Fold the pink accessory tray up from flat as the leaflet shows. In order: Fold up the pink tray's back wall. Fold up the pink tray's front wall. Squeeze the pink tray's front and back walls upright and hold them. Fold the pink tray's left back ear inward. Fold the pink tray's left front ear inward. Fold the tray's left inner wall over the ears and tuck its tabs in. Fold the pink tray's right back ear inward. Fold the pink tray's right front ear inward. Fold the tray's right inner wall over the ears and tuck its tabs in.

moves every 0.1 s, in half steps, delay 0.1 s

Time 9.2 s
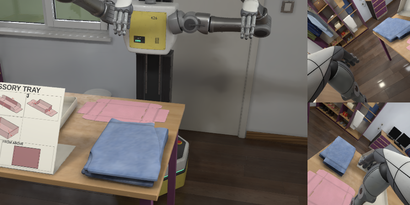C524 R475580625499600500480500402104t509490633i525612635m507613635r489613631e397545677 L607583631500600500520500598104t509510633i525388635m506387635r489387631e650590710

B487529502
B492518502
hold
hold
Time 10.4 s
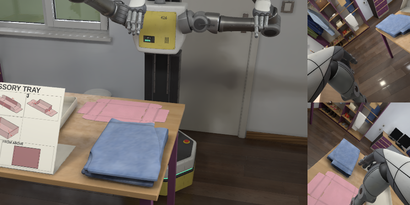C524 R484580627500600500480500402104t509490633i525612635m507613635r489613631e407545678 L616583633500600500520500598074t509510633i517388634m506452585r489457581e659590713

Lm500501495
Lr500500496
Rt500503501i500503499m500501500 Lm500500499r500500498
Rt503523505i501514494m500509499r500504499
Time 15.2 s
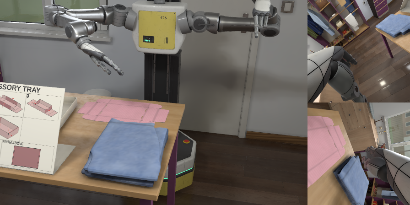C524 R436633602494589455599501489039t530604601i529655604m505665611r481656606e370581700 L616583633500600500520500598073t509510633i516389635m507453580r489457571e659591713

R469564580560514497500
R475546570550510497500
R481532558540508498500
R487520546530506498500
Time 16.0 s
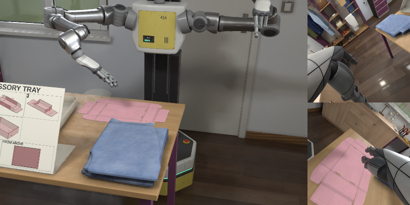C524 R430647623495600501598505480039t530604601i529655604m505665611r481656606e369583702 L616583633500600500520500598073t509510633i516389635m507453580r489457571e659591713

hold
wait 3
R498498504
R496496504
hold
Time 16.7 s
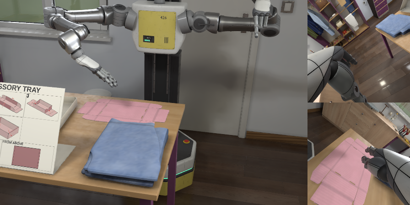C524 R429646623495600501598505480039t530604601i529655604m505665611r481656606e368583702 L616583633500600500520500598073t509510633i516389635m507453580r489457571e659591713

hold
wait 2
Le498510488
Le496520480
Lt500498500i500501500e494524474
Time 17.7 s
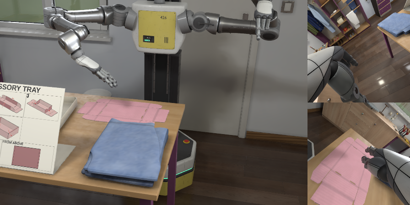C524 R429648623495600501598505480039t530604601i529655604m505665611r481656606e368584702 L620588629496600504511496599062t510503634i516397636m507453580r489457571e658594710

R498514502 L491570440516472508500t502490498i500508499
R498514502 L463572446516476506500t502490495i500509496
R498514502 L441570455514480504500t503490492i500510493
R498514502 L430568463512486502500t502493493i500509490e484452460
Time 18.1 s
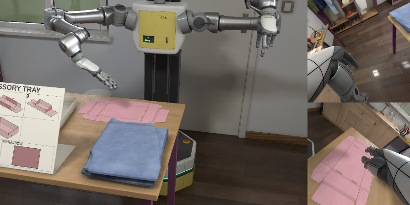C524 R429651623495600501598505480039t530604601i529655604m505665611r481656606e368585702 L616603617489598517492482598042t513489630i516409633m507453580r489457571e657583706

R498514504 L422564473508492500500t501496495i500504495e481496444
R500514502 L416560477506496500500t501497497i500504496e477544426
R500514502 L410556483506498498500i500501500
R500514502 L406552487504500498500t500494502i501508498m500500499r500500499
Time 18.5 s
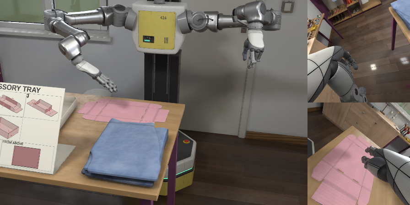C524 R429654623495600501598505480039t530604601i529655604m505665611r481656606e368587702 L600617611488596523487475596031t514482623i517417625m507453580r489457571e652587693

R498514502 L402548493502502496500t500501501i500501498m500501500r501500500
R498512504 L402546497t500499500i500499500m500500501r500500501
R500512504 L400544499498502496500t500501498i499497500m500500501r500500501
R500514502 L400542499498502496500t500500498
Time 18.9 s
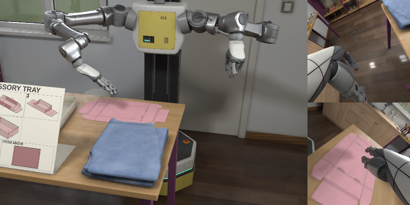C524 R429657623495600501598505480039t530604601i529655604m505665611r481656606e368589702 L580628609491596525487474596029t514481624i517418624m507453580r489457572e644599678

R500514502 L400540501498506496500
R498514502 L400538503496508496500
R500514502 L398536507496508496500
R500514502 L398534511496508496500e439526445
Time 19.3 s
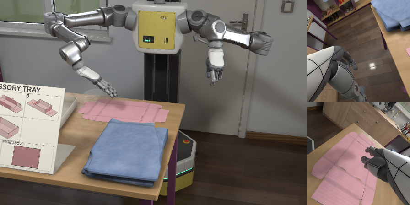C524 R429661623495600501598505480039t530604601i529655604m505665611r481656606e369590701 L559636609495597523490476597029t515481622i516418624m507453581r489457572e631609665

R500514502 L400534517494508498500e441512451
R500512504 L402534523494508498500e437522455
R500512504 L402532525492508498500e429528455
R500514502 L400530527490510498500e431510455
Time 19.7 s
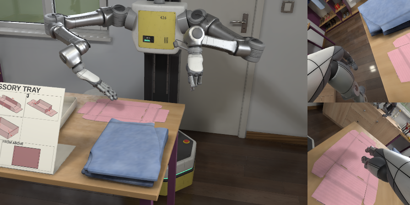C524 R429664623495600501598505480039t530604601i529655604m505665611r481656606e369592701 L538644613499598520495480598029t515481622i516418624m507453581r489457572e618613655

R500514502 L400528527490510498500e429508457
R502514502 L400528527488510498500e422526463
R502514502 L400530527488510500500e416536469
R500514502 L400530527486512500500
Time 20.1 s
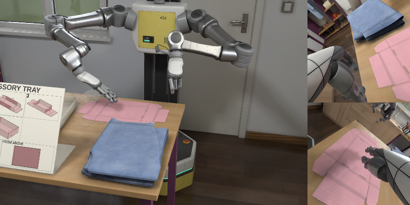C524 R429667623495600501598505480039t530604601i529655604m505665611r481656606e369594701 L517650618502599512502488599029t515481622i516418624m507453581r489457572e601617647

R500514502 L402532529486512502500
R500512502 L404534531486512502500
R502512502 L408536535486510504500
R502512502 L408536541486512504500e422532495
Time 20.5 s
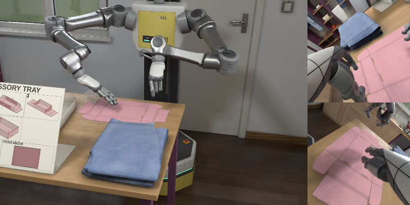C524 R429670623495600501598505480039t530604601i529655604m505665611r481656606e369595700 L497658623503600502510498599029t515481622i516418624m507453581r489457572e584625644

R502512502 L413538547484512504500e424530499
R502512502 L415538551482512504500e424530503
R502514502 L419540555482512504500e424534509
R502514502 L421538557482512506500e426532513
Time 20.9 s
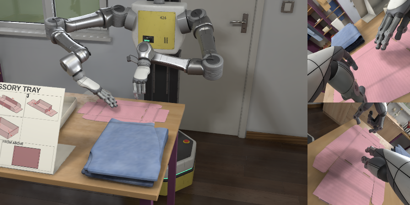C524 R429673623495600501598505480039t530604601i529655604m505665611r481656606e370597700 L478666633500600490518510598029t515481622i516418624m507453581r489457572e567631645

R502512502 L433534553486512506500
R502508502 L449528543488508504500
L470516526492506504500
L488506512
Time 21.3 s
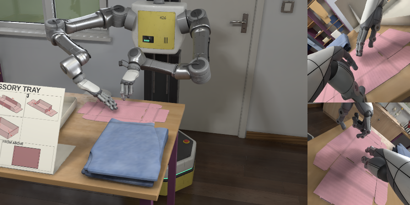C524 R429676623495600501598505480039t530604601i529655604m505665611r481656606e370599700 L464673642496598480524520595029t514481622i516418624m507453581r489457572e556636648

hold
hold
hold
R502498502
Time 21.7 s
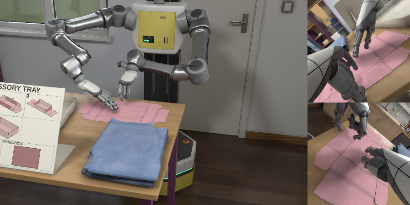C524 R429676623495600501598505480039t530604601i529655604m505665611r481656606e370598700 L464673643495598480525521594029t514481622i516418624m507453581r489457572e556636648

hold
R506498502 L504496502
hold
hold
hold
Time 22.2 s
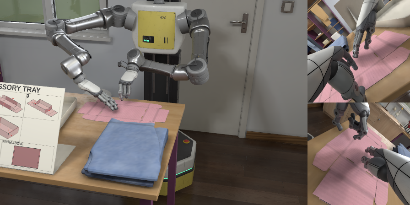C524 R429676623495600501598505480039t530604601i529655604m505665611r481656606e370599700 L464673643495598480525521595029t514481622i516418624m507453581r489457572e556636648

R504510506 L506506504
R504520508500502500500 L508512506
R504528508e506514494 L508514504
R502528504e508514492 L504512502
R502528502e508514492 L502510500
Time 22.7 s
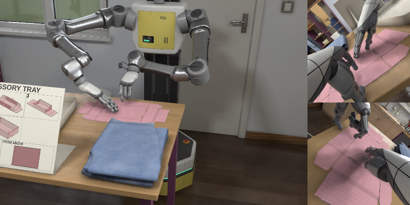C524 R430680624496600501598505479040t530604601i529655604m505668608r481656606e370600700 L465675643495598480525521594029t514481622i516418624m507453581r489457572e557638649

R502532504r500501499e508520494 L502508500
R502526504
Rt500500501i500500501m500494507r500498502
Ri500499502m500493508
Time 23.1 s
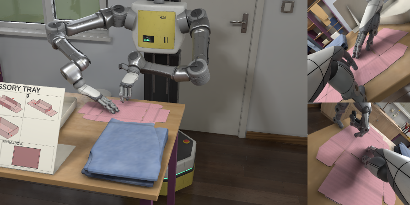C524 R430683624500600499598500479041t531607598i529656602m505671603r481659603e370603701 L465676644495598480525521594029t515480622i516418624m507453581r489457572e558638649

Rt499497504i500498503 Lt500501501
Rt499498502r501497503
R504518506t499498503i500497504m500493509r501497504 L502504490t500502501
R504518508t499497504m500492510r501496504 L504504480
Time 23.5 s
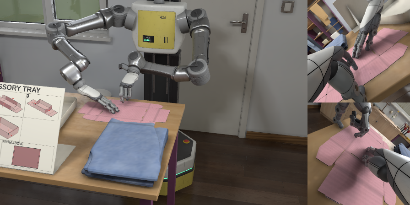C524 R430683624501600499598499479040t531607598i529657603m505671603r481658603e370603701 L465676643495598480525521595029t515481621i516418624m507453581r489457572e558638649

R504518512t499495506i500497503m500491511 L504504476
R504518514i500498502m500491511r501496504 L502504480t500501502e504490494
R504518516t499496505i501498503m501490512 L502504482t500498502
R502520514t498494507i502497504m502489513r502496505 L504506484t501495502
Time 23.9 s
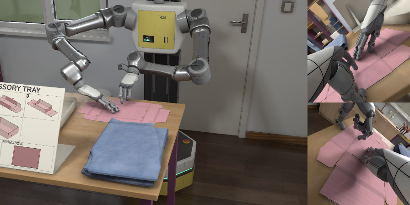C524 R430683625501600499597499477040t531607598i527656603m502670605r480657604e370603702 L464676640495598481525520595036t513488622i516418624m507453581r489457572e558636648

R502520512i502497503m504488514 L506504486t501492502
Ri502495505m505487515r503496505 L506500488t502489502
R500520508t498494507i503496503m506486516r503497504 L506496488t502487501
Ri503497503m506485516 L506494490t502485500
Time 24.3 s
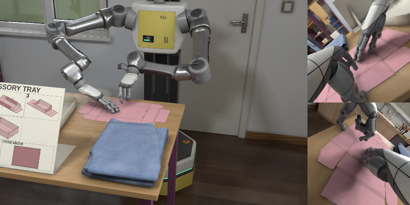C524 R431683626502600499597498477040t531606600i528655605m501669606r480656606e369603702 L464675639495598481525520595038t513490624i516418624m507453581r489457572e558636647

R498522506t498493507m507486515 L504488490t503484498
R498522504m508486515r504497503 L502482488t503482498
R496522504t498493508i501497503 L500478486502502498500t503481497
R496522502t498492509m509485515 L500474484506500498500t504480496
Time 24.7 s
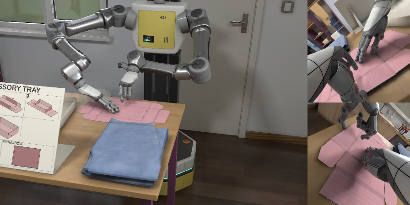C524 R431683625502600498597498477040t531605600i529654605m501668607r481656606e369603702 L465672638495598482525519595037t513489625i516418624m507453581r489457572e558634647

R496522502t498493509m509485515r503498502 L500474478510500498500t504479495
R496522500t499495506i501498502m510484516 L500476474512500498500t504479495e502474486
Rm510482517 L500480472510500496500t504480495
R496524502t498494507i500499502 L500486476508500498500t503483497
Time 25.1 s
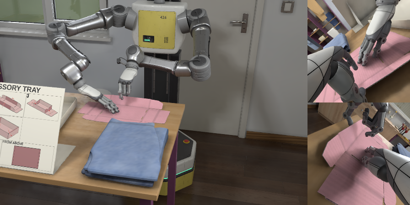C524 R431683624502600498597498477039t531605600i531654605m503668607r483655606e370604701 L464667635498599490525511596029t515481621i516418624m507453581r489457572e558630644

Ri499499502m509481517r500499502 L504494500498500500500t502488499
Rm509480518 L508504532490500504500t501494500
Rt498493508i498499502r498499501 L511522552484502504500t500499501
R498522508i497499502r498499501 L513536554482500504500t499508502e498532516
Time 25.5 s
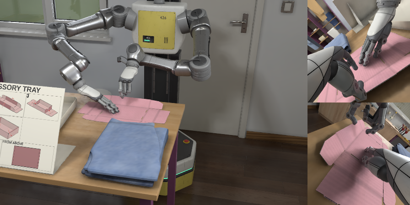C524 R431683623502600498598497478039t531605600i531654605m505668607r484656606e370604701 L466668639496599485525516595018t517470620i516418624m507453581r489457572e558632645

Ri497498502m508479519r497499500 L508542534488500502500t498510502
Ri497495505 L502540510t498509502
Ri497496504m508479519r497500500 L500526490t499505501
Rt498493508i498500500m508478520r498499502 L500510478
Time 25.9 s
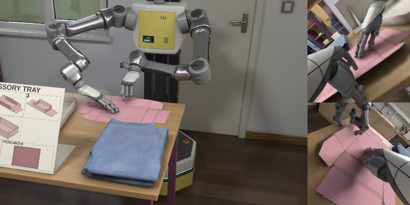C524 R431683623502600499597498478039t530605601i529654606m505667608r481656606e370604701 L466675643495598480525521594029t515480623i516418624m507453581r489457572e559637648

Ri498500500r499499501 L498492462
Ri498500500m508477520r500500501 L497480450e510472486
Ri499500499m508477520 L499470446e512464482
Rm508477521r500501500 L501468448e512468484
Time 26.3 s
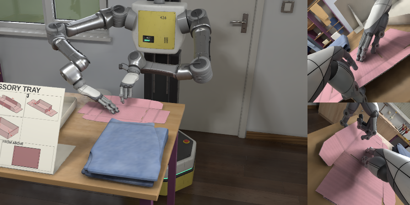C524 R431683623502600499597498478040t530605601i528654605m505667608r480656606e370604701 L466672634495598480525521595031t514482623i516418624m507453581r489457572e560632645

Rm508476521 L499474446e510472486
Ri501500500 L499478446t501497499
Ri501501500m508475521 L499470456t501495499
Rm508475522r501501499 L498462466502502500500t501494499
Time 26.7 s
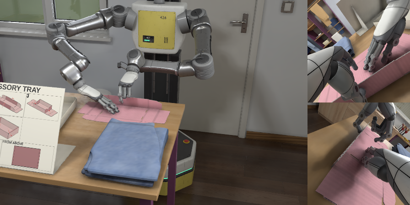C524 R431683623502600498597497478040t530605601i528655604m505667608r480656607e370604701 L465667624495598480525520595033t514484622i516418624m507453581r489457572e562627643

Rr501501498 L493472444508508498500t501494499
Rm507475521 L487492416518514494500t501495499e504456484
L483506402524518492500t500499500e494454484
R496524508m507474522 L477512400524520492500t500501501e478458486
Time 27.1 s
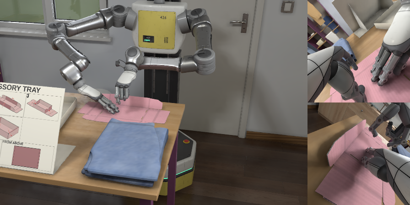C524 R431683623502600498597497478040t530604601i528655605m505667609r481655607e370604701 L463664609499600491534508594027t515479621i516418624m507453581r489457572e561618640

Rt498494506 L473524406524520494500t500502501
Rm507474521 L473532416522518494500
Rr500502496 L483540442512512496500
Rt499497504r499502496 L492540472504504500500
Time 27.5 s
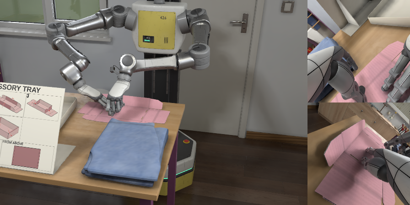C524 R431683623503600498597497478041t530603602i528655605m505666609r481655608e370604701 L458671592504600506545492589029t515481622i516418624m507453581r489456572e553614639

Rt499496505m506473522r499502495 L500528492
Rt499497504r499503494 L502512500
Rt499496505r500503495
Rr500501500
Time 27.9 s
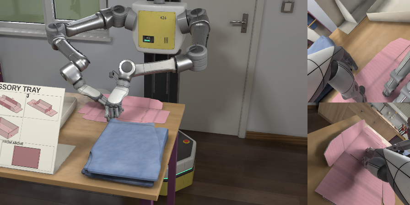C524 R431683623502600498597497478040t530604601i528655605m505666609r481658602e370604701 L457674592504600507545492589029t515481622i516418624m507453581r489456572e552616640

Rr500498503
hold
Rt499496504 L500500500
Rm505472523
L500500500
